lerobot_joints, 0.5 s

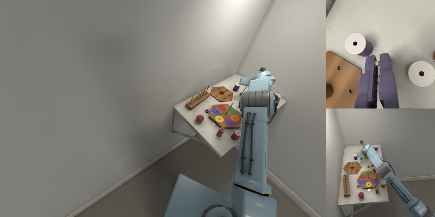R joints -9 67 -34 50 58 37 124, 891 -18 103, 72 8 -69, 11 -99 0, 4. Torso joints 522. Base. Camera 10 218 656, 59 28 -76, 43 -90 0
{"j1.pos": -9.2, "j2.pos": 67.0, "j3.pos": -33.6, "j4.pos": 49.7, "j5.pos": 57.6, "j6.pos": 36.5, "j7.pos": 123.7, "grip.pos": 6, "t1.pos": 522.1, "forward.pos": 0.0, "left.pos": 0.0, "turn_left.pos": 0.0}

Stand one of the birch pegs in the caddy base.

{"j1.pos": -9.7, "j2.pos": 66.2, "j3.pos": -34.7, "j4.pos": 49.8, "j5.pos": 56.3, "j6.pos": 37.9, "j7.pos": 124.8, "grip.pos": 0, "t1.pos": 522.3, "forward.pos": 0.0, "left.pos": 0.0, "turn_left.pos": 0.0}
